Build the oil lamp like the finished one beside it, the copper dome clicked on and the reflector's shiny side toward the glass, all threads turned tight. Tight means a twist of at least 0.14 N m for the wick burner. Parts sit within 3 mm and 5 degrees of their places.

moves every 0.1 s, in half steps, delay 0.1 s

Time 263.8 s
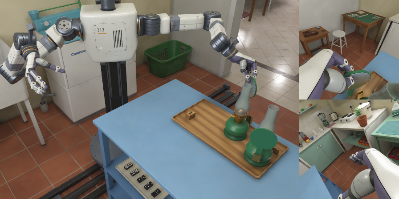C537 R408631457584547475469504405096t515488623i521606624m504606625r487607622l472604602e330667531 L615662500522576439404504471000t515461623i523447625m506446624r490457556l478458551e586631605

L508508445499476499500
L502506469499484499500i493528483
L500504489
L501504499
L501502501
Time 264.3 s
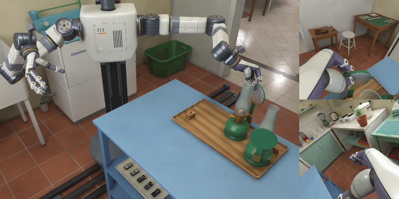C537 R408631457585547475469504405096t515488623i521606624m504606625r487607622l472604602e330667531 L616663492530576442409504459000t515461623i524447625m506446624r490457556l478458551e586631592

hold
hold
hold
L499502501499498501500
L499504501499494501500
L497508500499494501500
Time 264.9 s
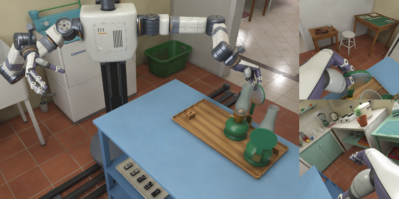C537 R408631457585547475470504405096t515488623i521606624m504606625r487607622l472604602e330667531 L617664493530576442409503458000t515461623i524447625m506446624r490457556l478458551e586632592

L499510499497496500500
L500512500
L500512500500498500500
L500512500t510454468i492529482
L500510500
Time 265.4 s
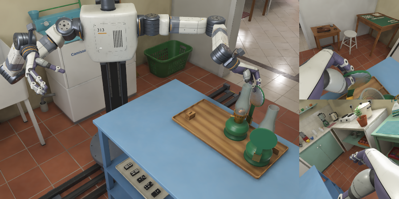C537 R408631457585547475470504405096t515488623i521606624m504606625r487607622l472604602e330667531 L616666493531575442410503456000t515461623i524448625m506446624r490457556l478458551e586632592

L500506500
L500502500
hold
hold
L500504500
L500508500
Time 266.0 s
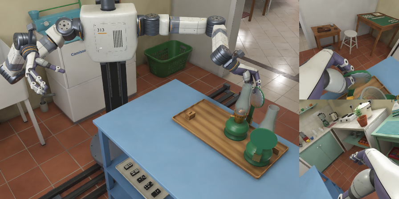C537 R408631457585547475469504405096t515488623i521606624m504606625r487607622l472604602e330667531 L617668493531575442410503456000t515461624i524448625m506447624r490457556l478458551e586632591

L500516500
L499520501
L499526501
L499526501
L500522500
